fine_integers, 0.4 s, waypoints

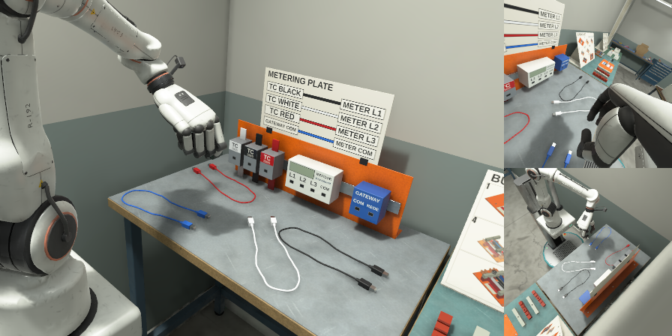R 506 81 217, 18 2 -98, 12 -99 0, 9, tips 24 44 154, 25 87 156, 9 61 104, -14 57 93, -30 55 84. Base. Camera -101 -543 596, 72 55 -42, 63 -77 8
50555,8105,21709,-31173,-1874,-2818,929,2437,4367,15370,2503,8724,15579,906,6127,10427,-1423,5693,9269,-3004,5527,8397,0,0,0

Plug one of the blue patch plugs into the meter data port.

50086,9107,17840,-31274,4895,-3540,945,2438,4461,15470,2431,8857,15672,869,6229,10586,-1424,5693,9372,-3015,5530,8482,-1,-8,0
